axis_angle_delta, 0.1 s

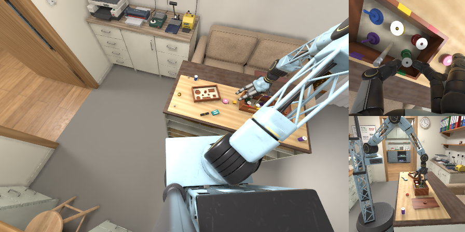R 556 -428 100, 0 7 -100, -9 99 7, 27, tips 0 -26 176, 30 115 165, 0 24 179, -30 111 167. Camera 1 200 952, 43 -2 -90, -5 -100 0

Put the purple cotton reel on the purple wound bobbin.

position: 0.0 0.0 0.0; gripper: 3.2; thumb: 0.0 -0.3 0.0; index: 0.0 0.1 -0.1; middle: 0.0 0.3 0.0; ring: 0.0 0.2 -0.1
